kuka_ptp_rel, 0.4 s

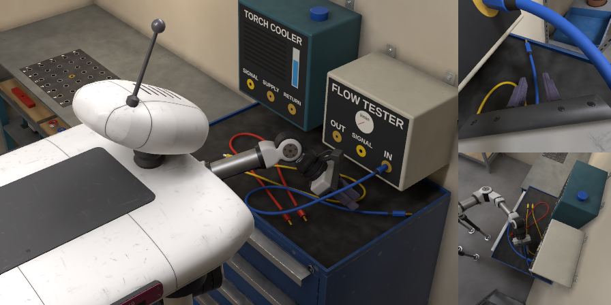R joints -78 74 79 110 83 59 24, 778 60 1001, 49 -59 -64, -77 -64 0, 32. Torso joints 666. Base. Camera -299 -837 2143, 49 65 -58, 79 -62 -2

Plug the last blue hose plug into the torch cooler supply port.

PTP_REL {A1 2.36, A2 -0.39, A3 1.13, A4 -1.20, A5 1.84, A6 -1.51, A7 -0.93}
